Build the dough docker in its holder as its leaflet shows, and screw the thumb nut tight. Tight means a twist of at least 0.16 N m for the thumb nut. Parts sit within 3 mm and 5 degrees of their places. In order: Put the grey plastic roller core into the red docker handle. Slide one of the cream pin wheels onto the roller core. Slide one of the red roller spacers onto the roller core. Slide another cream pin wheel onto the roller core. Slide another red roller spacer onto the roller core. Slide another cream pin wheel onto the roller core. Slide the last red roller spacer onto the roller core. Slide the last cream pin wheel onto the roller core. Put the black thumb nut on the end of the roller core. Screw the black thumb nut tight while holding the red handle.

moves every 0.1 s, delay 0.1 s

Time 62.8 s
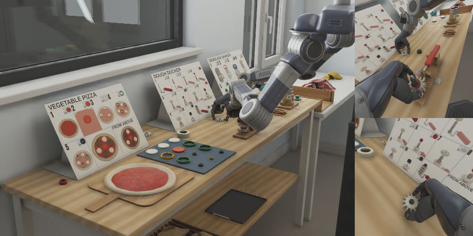C517 R554674796492594467403500526033t516512625i516576625m506544572r490540564l479539558e657608790 L575659737534594509529499404025t515481624i515425625m507456573r490458562l478461556e569618630

Rt499508500i499489500 L500494499t500505500i500496500r500500502
Rt500513500i500488500 L499484497l500500502
Rt500512500i500488500 L493476488500499500500r500501501l500500502
Rt499511500 L484474476500497501500t500501500r500501501
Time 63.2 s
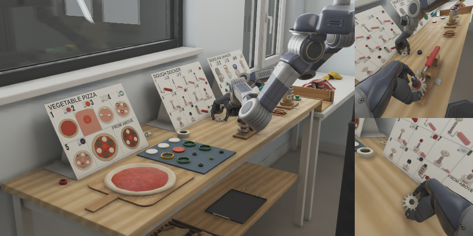C517 R553674796491594467403500526027t516516625i515574626m507544574r490540566l479539559e657608790 L575656737534594509529499404030t515485624i515422625m506457574r490458564l479461558e568617629

Rt499511499i500493499 L478476466500495500500i500499500e502488471
Rt499505499i500495499 L475481461500495500500r500501501e506487466
Rt499507498i501490498m500500499r500500499l500500499 L473483459500495500500e510488467
Rt500509498i502487498m500500497r500500497l500500497 L473483459500494500500r500501501e512489469
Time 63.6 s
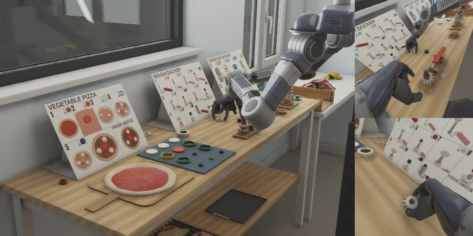C517 R553674796491594467403500526024t516519625i514573626m507544574r490540566l479539559e657608790 L565646724532594512536499407032t515486624i515421625m506457574r490459565l478461559e570613617

L473484459500494500500e513489472
Rm500500497r500500497l501500497 L473484459500495500500e513488474
Rm500500497r500500497 L474483459499495500500
Rm500500497l501501498 L473483460500495500500
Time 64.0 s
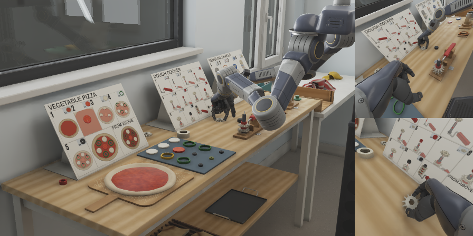C517 R553674796491594467403500526022t516519624i515570626m507544571r490540563l479539556e657608790 L553638706531594515544500410032t515486624i515421625m506457574r490460566l478461559e576608604

Rm500500497r500500497l500501498 L474484461500495500500
L475485462499495500500
Rm500500497r500501498l500501498 L479487468500495500500e507489487
L485490476500496500500
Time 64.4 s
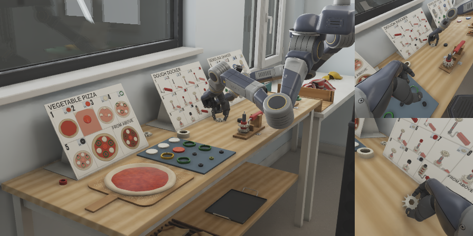C517 R553674796491594467403500526022t516519624i515570626m507544567r490540559l479540554e657608790 L541631688530594517551500414032t515486624i515421625m506457574r490460566l478461559e582604596

L491494486
Rm500501499r499501499 L497497495
hold
hold
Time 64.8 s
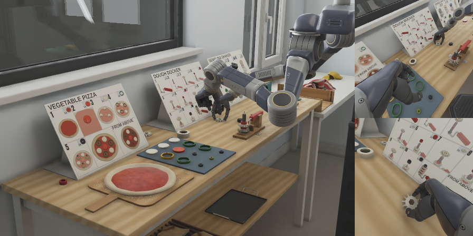C517 R553674796491594467403500526023t516519624i515570626m507544565r490541558l479541553e657608790 L536628682529594519554500416032t515486624i515421625m506457574r490460566l478461559e583601593

hold
hold
L502500501
hold
L501500501
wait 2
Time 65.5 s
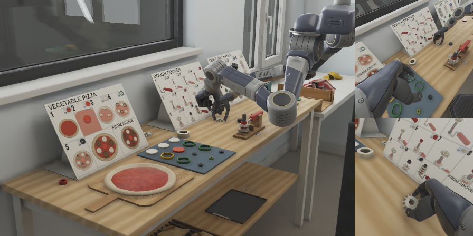C517 R553674796491594467403500526023t516519624i515570626m507545565r490541558l479541553e657608790 L536629682529594518554500416032t515486624i515421625m506457574r490460566l478461559e583601593

R502493499
R503483498e505493508
R506473491t500507499i501493498r500501499e513491511
R512469481500501500500t500505500i500495499m500500501r500501500e519493510
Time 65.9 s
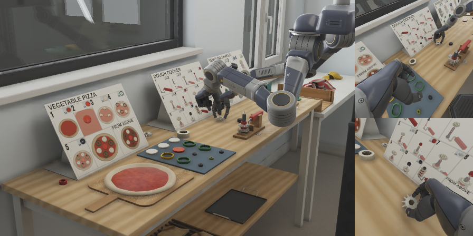C517 R554670795491594467403500526022t516520624i515568626m507545565r490541558l479541553e658607791 L536629682529594518554500416032t515486624i515421625m506457574r490460566l478461559e583601593

R517470470t500506499m500499502r500500501l500500501e523496507
R520474463499501500500r500500502l500500502e523499504
R521477460499501500500t500507499i501493499m500500502
R521479460500501500500t500508499i501492498m500500501
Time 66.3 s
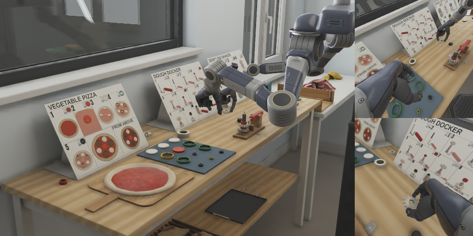C517 R561657782490594467404500528021t516520624i515569626m507544566r490542559l478541554e668605795 L536629682529594518554500416032t515486624i515421625m506457574r490460566l478461559e583601593

R521479459500501500500i501491498l501500499
R522479459t500509499i501491498m500500499r500500499
R521480461499501499500m500501498r500500498e508505496
R519481464l500500499e504503497
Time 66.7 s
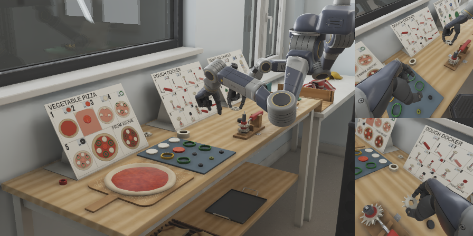C517 R570648764489594468404499529020t515520625i515568626m507544567r490542559l479541553e676609792 L536629682529594518554500416032t515486624i515421625m506457574r490460566l478461559e583601593

R516485471e502504497
R512489478500500500500e501503497
R508492485e499502498
R506494489t501506499i501494499e499502499
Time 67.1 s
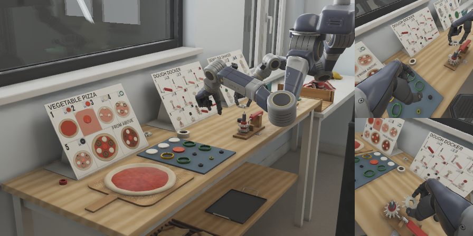C517 R575642752489594468405499530021t515521625i515568626m507545565r490542558l478541553e678611791 L536629682529594518554500416032t515486624i515421625m506457574r490460566l478461559e583601593

R505496492i501495499m500499501r500500501l500500501e499501499
R504497495m500499502r500500502e499500500
R504498497t500506499l501500502
R503499497
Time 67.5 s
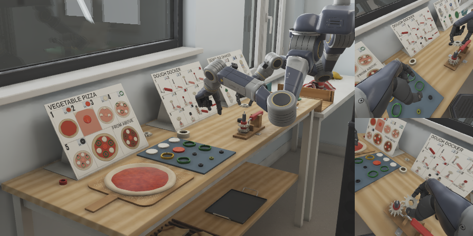C517 R577640749489594467405500530020t516521625i515568626m507544567r490542559l478541553e678611790 L536629682529594518554500416032t515486624i515421625m506457574r490460566l478461559e583601593

R502499498500501500500
hold
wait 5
R501500501
hold
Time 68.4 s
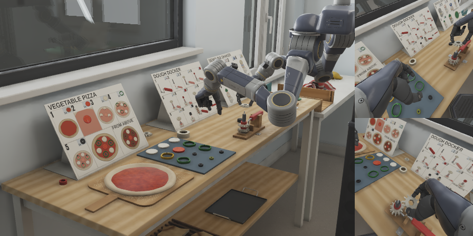C517 R577640749489594467405500531020t515521625i515568626m507544567r490542560l479541555e678612790 L536629682529594518554500416032t515486624i515421625m506457574r490460566l478461559e583601593

hold
hold
R499499490501500499500
R497499480502500497500
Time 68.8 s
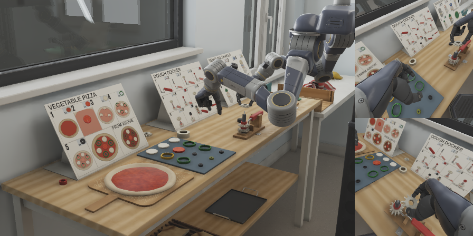C517 R577640749489594468405500531020t515521625i515568626m507544567r490542560l479541555e678612790 L536629682529594518554500416032t515486624i515421625m506457574r490460566l478461559e583601593

R495501477503500497500
R495504480503500498500
R498509487
R501512496e499502498
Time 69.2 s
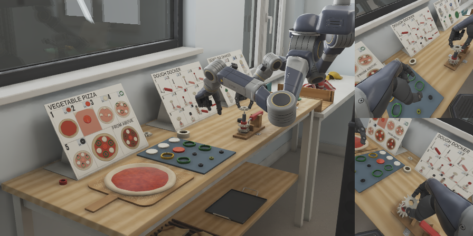C517 R575642739493596471405503531020t515521625i515568626m507544567r490542560l479541555e668613788 L536629682529594518554500416032t515486624i515421625m506457574r490460566l478461559e583601593

R502512500500500500500
R502510501
R502508500
R501506500
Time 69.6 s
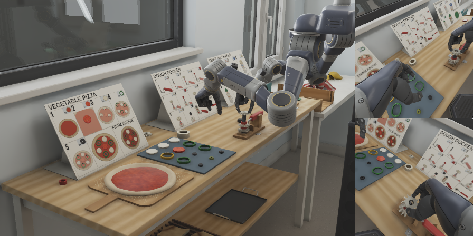C517 R575647739494596471405503531020t515521625i515568626m507544567r490542560l479541555e669614787 L536629682529594518554500416032t515486624i515421625m506457574r490460566l478461559e583601593

hold
hold
hold
R501506501
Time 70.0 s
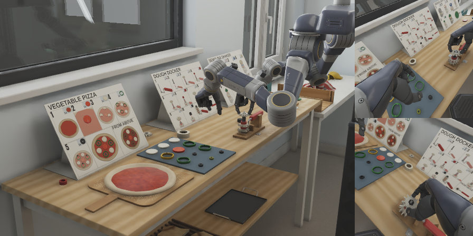C517 R575648739494596471405503531020t515521625i515568626m507544567r490542560l479541555e670615787 L536629682529594518554500416032t515486624i515421625m506457574r490460566l478461559e583601593

R501513500
R502514500
R502511500
R501508501
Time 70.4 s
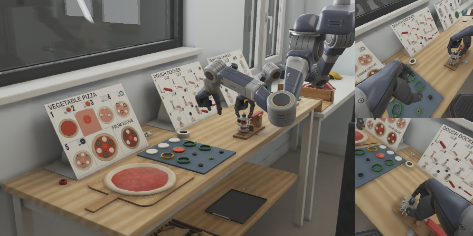C517 R575653739494596471405503531020t516521625i515568626m507544567r490542560l479541555e671616785 L536629682529594518554500416032t515486624i515421625m506457574r490460566l478461559e583601593

R501506500
hold
hold
Rt501504499i500496499m500500501
Rt500501500i500499500
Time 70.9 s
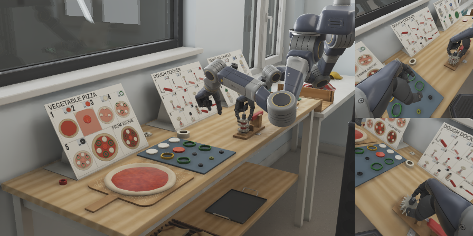C517 R575655739493596471405503531020t516520625i515568626m507544567r490542560l479541555e672617784 L536629682529594518554500416032t515486624i515421625m506457574r490460566l478461559e583601593

Rt500499500i500501500m500500499
Rt499498500i500502500m500500499
Rt500497500i500504500
Rt500496500i500505500
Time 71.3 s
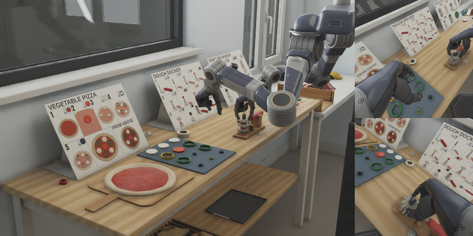C517 R575655739493596471405503531022t516519625i515569625m507544567r490542560l479541555e672617784 L536629682529594518554500416032t515486624i515421625m506457574r490460566l478461559e583601593

Rt500488500i500516500m500500504r500500502l500500502
Rt499486500i500521499m500500505r500498503l500498503
Rt499491500i500514500m499500505r500499504
Rt500498500i500503500m499500504r500499503l500499503
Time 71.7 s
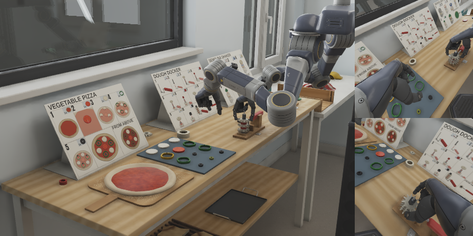C517 R575655739494596471405503531041t515508625i515585626m507543570r490541562l479540556e672617784 L536629682529594518554500416032t515486624i515421625m506457574r490460566l478461559e583601593

Rr500500502
Rr500500502
R501497501
R503489503
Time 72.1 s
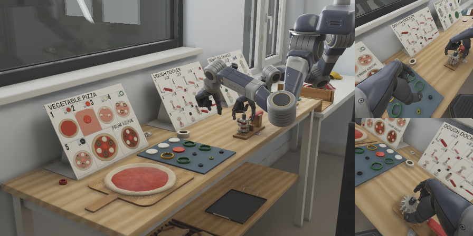C517 R575655739494596471405503531045t515506625i515588626m506543574r490540565l478539559e672617784 L536629682529594518554500416032t515486624i515421625m506457574r490460566l478461559e583601593

R506480506
R515476518499499500500e514485515
R523477531499498500500e529480519
R529481539499498501500e540479516
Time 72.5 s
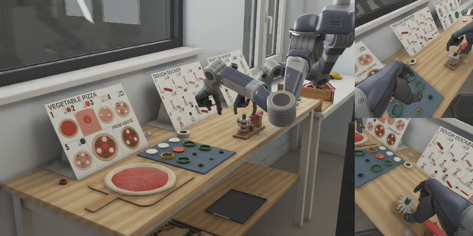C517 R579647745494595471405503530045t515506625i515588626m506543574r490540566l478539559e678612790 L536629682529594518554500416032t515486624i515421625m506457574r490460566l478461559e583601593

R531484541499498501500e545478511
R532486541499498501500e546476508
R531486541499498501500
R531486541
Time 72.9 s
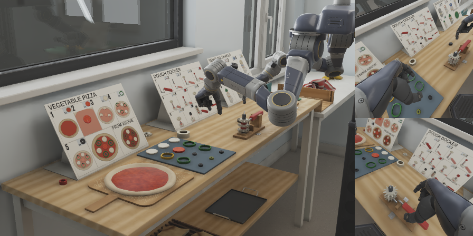C517 R591641760493595470404502528045t515506625i515588626m506543574r490540566l478539559e694604793 L536629682529594518554500416032t515486624i515421625m506457574r490460566l478461559e583601593

R530486542499498500500
R530486542499498501500
R530486541499498501500
R530487539499498500500
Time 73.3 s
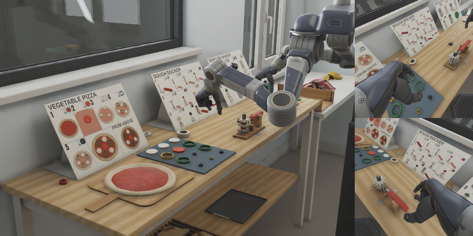C517 R604635779492595468403501525045t515506625i515588626m506543574r490540566l478539559e711595791 L536629682529594518554500416032t515486624i515421625m506457574r490460566l478461559e583601593

R528488536499498500500e518487493
R521490528499499501500
R514493519
R508496509500499500500
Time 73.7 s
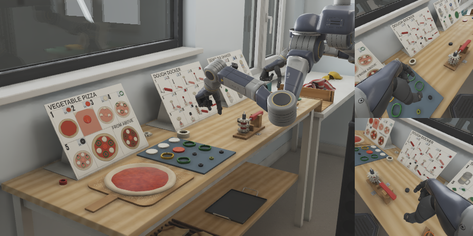C517 R615629794492594467403500523045t515506625i515588626m506543574r490540566l478539559e720590787 L536629682529594518554500416032t515486624i515421625m506457574r490460566l478461559e583601593

hold
R501500500
hold
hold
B500504500
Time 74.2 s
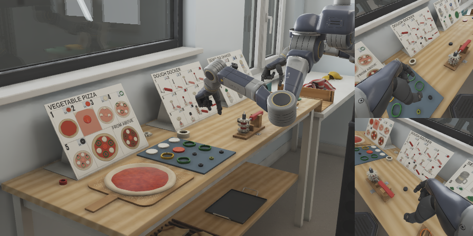C517 R617629797492594467403500522045t515506625i515588626m506543574r490540566l478539559e721590786 L536629682529594518554500416032t515486624i515421625m506457574r490460566l478461559e583601593

B501512500
B503522500
B505530500
B506538500
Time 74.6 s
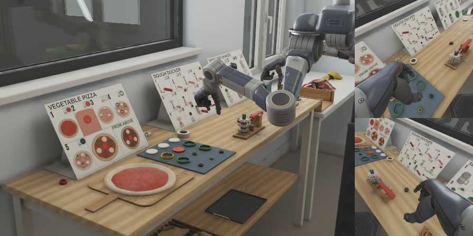C517 R615629794492594466403500523045t515506625i515588626m506543574r490540566l478539559e717590783 L534628679529594518554500416032t515486624i515421625m506457574r490460566l478461559e580601590

B506545500
B507550500
B507555500
B508560500
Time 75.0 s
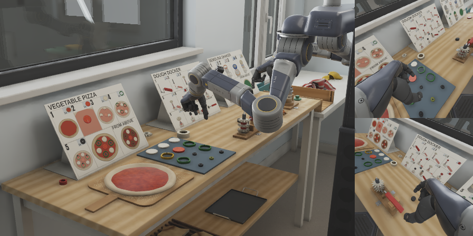C517 R599629777492594467403500522045t515506625i515588626m506543574r490540566l478539559e700590764 L517629662529594518554500416032t515486624i515421625m506457574r490460566l478461559e562601571

B509563500
B509565500
B509566500
B509565500
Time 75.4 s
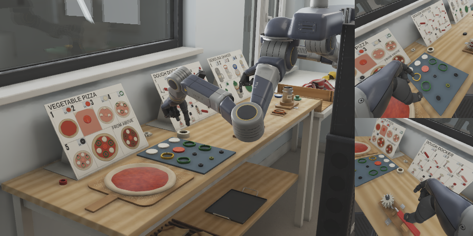C517 R582629759492594467403500523045t515506625i515588626m506543574r490540566l478539559e685590748 L501629644529594518554500416032t515486624i515421625m506457574r490460566l478461559e547601555

B508563500
B508560500
B508556500
B507551501
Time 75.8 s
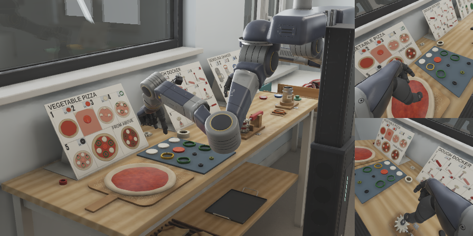C517 R562629738492594467403500523045t515506625i515588626m506543574r490540566l478539559e666590728 L481629623529594518554500416032t515486624i515421625m506457574r490460566l478461559e528601534

B506546501
B505539500
B505531500
B503522500
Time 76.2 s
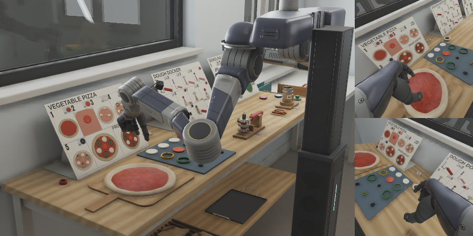C517 R548629722492594467403500522045t515506625i515588626m506543574r490540566l478539559e652590712 L467629607529594519554500416032t515486624i515421625m506457574r490460566l478461559e514601519

B502514500
hold
hold
hold
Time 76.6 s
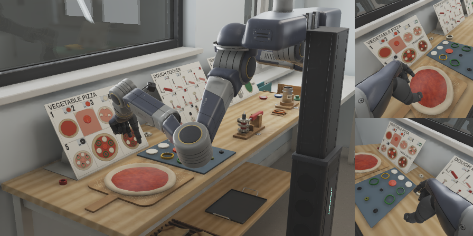C517 R543629717492594467403500522045t515506625i515588626m506543574r490540566l478539559e647590707 L462629602529594518554500416032t515486624i515421625m506457574r490460566l478461559e509601514

hold
hold
hold
R491504501500504500500t500503500i500496500 L492505500500497500500t500499500i500501500
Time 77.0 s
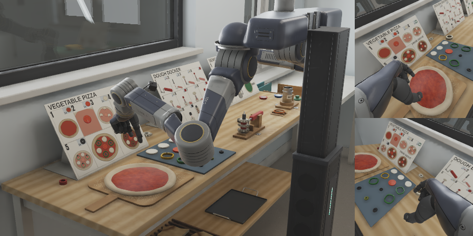C517 R544629718492594467403500522045t515506625i515588626m506543574r490540566l478539559e647590708 L463628603529594518554500416032t515486624i515421625m506457574r490460566l478461559e510601514

R480509505500508500500 L482510503500492500500t500494500i500506500m500500499r500500499l501500499
R469514507500511500500i500495500 L472516505500488500500t500497500i500503500m501500500r500499500l501500500
R461518509500515500500t500503500 L464520506500486500500t500497500i500503500r500499500
R456520510500517500500i500498500e467507516 L460522506500484500500t500493499i500507499m500500498r500500498l500500498e488505512
